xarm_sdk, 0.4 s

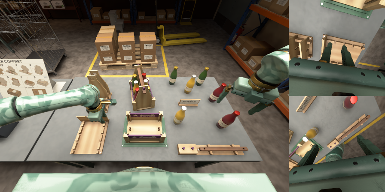R 360 -377 309, -1 0 -100, -48 -88 0, 110. L 385 226 139, 1 0 -100, -100 0 -1, 28. Base. Head 0 52. Camera 107 0 692, 62 0 -78, 0 -100 0
right.set_servo_cartesian([359.7, -377.2, 309.1, -179.9, 0.4, -28.4])
right.set_gripper_position(850)
left.set_servo_cartesian([384.9, 225.9, 139.5, -179.7, -0.2, -90.1])
left.set_gripper_position(214)
base.move(0.0, 0.0, 0.0)
head.move(0.0, 51.6)

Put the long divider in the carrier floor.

right.set_servo_cartesian([359.7, -377.2, 309.1, -180.0, 0.4, -28.4])
left.set_servo_cartesian([418.5, 313.1, 133.6, -179.4, 0.0, -90.0])
